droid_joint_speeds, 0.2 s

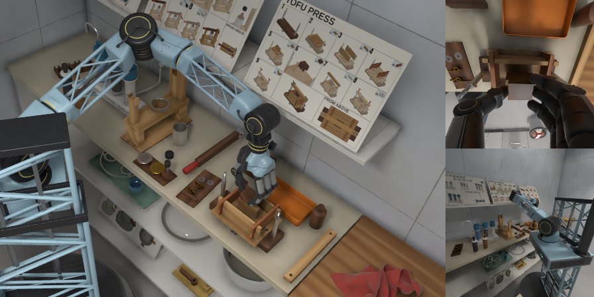R joints 56 66 -79 96 60 74 4, -109 -671 158, -11 5 -99, -86 -51 8, 45, tips 0 -34 176, 30 28 177, 0 35 179, -30 28 178. Torso joints 475. Camera -1097 -152 1422, 66 -27 -70, -30 -95 9

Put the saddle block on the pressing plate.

[0.00, 0.00, 0.00, 0.00, 0.00, 0.00, 0.00, 0.80, 0.000, 0.000, 0.000, 0.000, 0.000, 0.000, 0.000, 0.000, 0.000, 0.000, 0.000, 0.000, 0.000]
